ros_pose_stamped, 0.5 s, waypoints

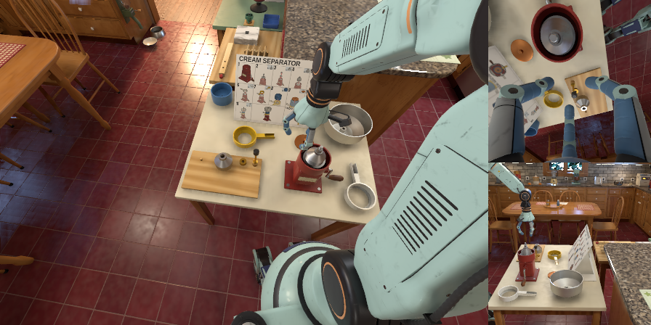R 376 -34 285, -1 4 -100, -40 91 4, 57, tips 0 -36 146, 31 18 146, -32 18 147. Base. Camera 36 200 795, 47 -7 -88, -15 -99 0
pose: {position: {x: 0.3759, y: -0.0339, z: 0.2851}, orientation: {x: 0.206, y: -0.978, z: -0.020, w: 0.001}}
gripper: {position: 0.0566}
thumb: {thumb_x: 0.0000, thumb_y: -0.0360, thumb_z: 0.1464}
index: {index_x: 0.0314, index_y: 0.0180, index_z: 0.1465}
middle: {middle_x: -0.0320, middle_y: 0.0180, middle_z: 0.1470}
base: {forward: 0.0000, left: 0.0000, turn_left: 0.000}

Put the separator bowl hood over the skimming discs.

pose: {position: {x: 0.4302, y: 0.1289, z: 0.1977}, orientation: {x: 0.206, y: -0.978, z: -0.011, w: -0.002}}
gripper: {position: 0.0572}
thumb: {thumb_x: 0.0000, thumb_y: -0.0361, thumb_z: 0.1464}
index: {index_x: 0.0323, index_y: 0.0188, index_z: 0.1464}
middle: {middle_x: -0.0327, middle_y: 0.0186, middle_z: 0.1469}
